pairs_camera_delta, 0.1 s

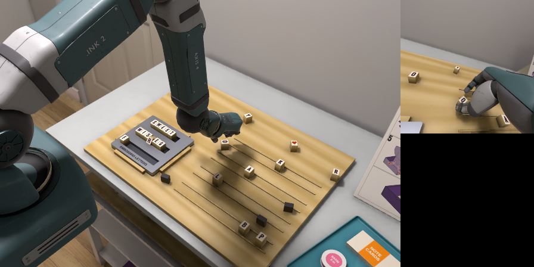R 65 7 1118, -8 46 88, 91 -33 25, 18, tips 15 24 125, 15 70 126, 6 43 74. Base. Camera 1627, -1 -74 -68

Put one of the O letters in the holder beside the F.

position x=+1 y=+1 z=-1 rotation rx=+9.3 ry=+3.8 rz=+17.1 grip=-1 thumb thumb_x=+0 thumb_y=+0 thumb_z=+0 index index_x=+0 index_y=+0 index_z=+0 middle middle_x=+0 middle_y=+0 middle_z=+0
